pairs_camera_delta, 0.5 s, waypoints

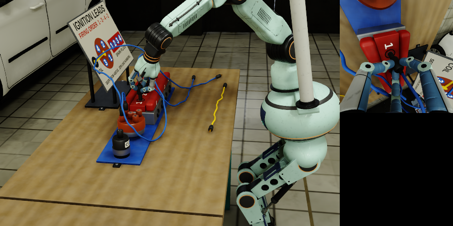R -112 -98 1728, -29 66 70, -62 -68 38, 17, tips 0 -13 144, 16 7 146, -18 8 146. Base. Camera 770, -3 -91 -42

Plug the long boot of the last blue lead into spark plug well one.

position x=+0 y=+4 z=+2 rotation rx=+0.0 ry=+0.0 rz=-0.1 grip=-15 thumb thumb_x=+0 thumb_y=+6 thumb_z=-3 index index_x=-16 index_y=-7 index_z=-8 middle middle_x=+18 middle_y=-8 middle_z=-9 | base forward=+0 left=+0 turn_left=+0.0
